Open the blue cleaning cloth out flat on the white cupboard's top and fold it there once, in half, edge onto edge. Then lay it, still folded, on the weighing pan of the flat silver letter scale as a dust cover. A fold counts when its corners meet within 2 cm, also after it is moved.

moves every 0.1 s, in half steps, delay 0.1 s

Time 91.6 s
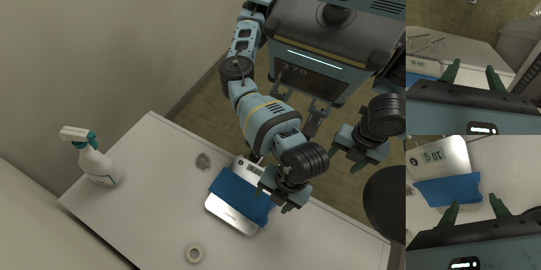C555 R551660307490599498584507446070e529613380 L603651331500600500584500445060e676608311

R437488496498500497521
R414484497497500495500
R407484498497500495512
R405482497498500497500
R406482496498500497507
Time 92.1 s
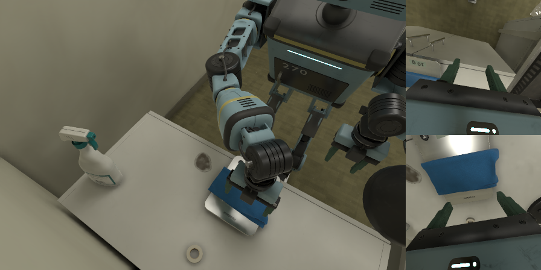C555 R531657307494600496584503446102e521612383 L603651331500600500584500445060e676608311

R420484495498500497500
R435488497498500497500
R465494500
hold
hold
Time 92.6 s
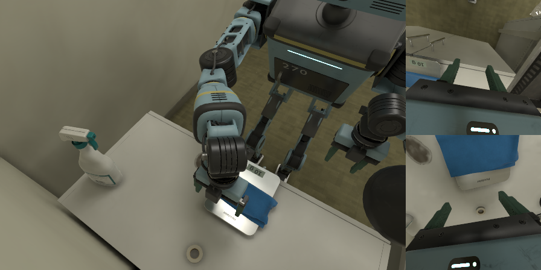C555 R514653306497600495584500446110e516609385 L602651331500600500584500445060e676608311

hold
R481500523e456498524
R461500552
R445500576502500499500
R442498585503500498500
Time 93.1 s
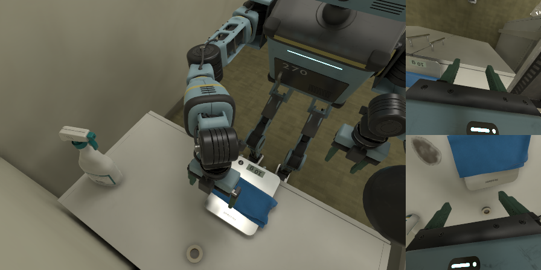C555 R509653313496600495584500446110e507610391 L602651331500600500584500445060e676608311

R438498587505500497500
R439498589
R439500589503500498500e434510580
R438500587503500498500e442506582
R438500587503500498500e449500578
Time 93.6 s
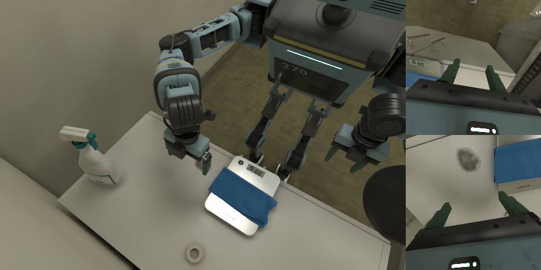C555 R492653337498600497584501446110e485614411 L602651331500600500584500445060e676608311

R442500582505500497500
R451498572
R462500556
R479500531502500499500
R494500509
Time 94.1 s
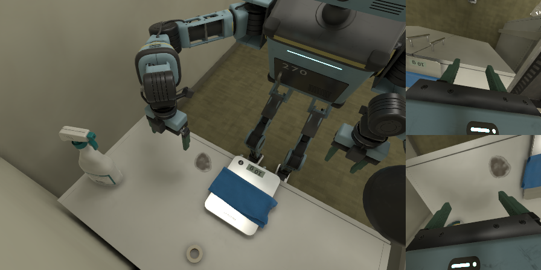C555 R479653356500600500584500446110e474615431 L602651331500600500584500445060e676608311

hold
hold
hold
R500500500
hold
